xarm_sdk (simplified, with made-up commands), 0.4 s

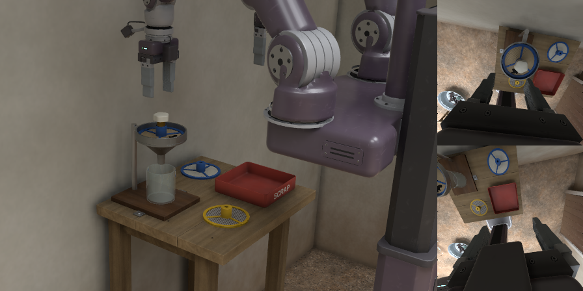R 378 -250 377, 1 0 -100, 0 -100 0, 94. L 514 43 324, 0 1 -100, -3 -100 -1, 62. Base. Camera -432 1190 746, 52 -78 -36, -82 -57 4
right.set_servo_cartesian([377.5, -250.5, 377.0, 179.8, -0.4, 0.0])
right.set_gripper_position(850)
left.set_servo_cartesian([514.4, 43.2, 323.8, -179.4, 0.2, -1.8])
left.set_gripper_position(561)
base.move(0.0, 0.0, 0.0)

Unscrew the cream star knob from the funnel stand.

right.set_servo_cartesian([377.5, -250.9, 376.7, 179.7, -0.4, 0.0])
left.set_servo_cartesian([526.4, 10.5, 288.1, -180.0, 0.0, -6.8])
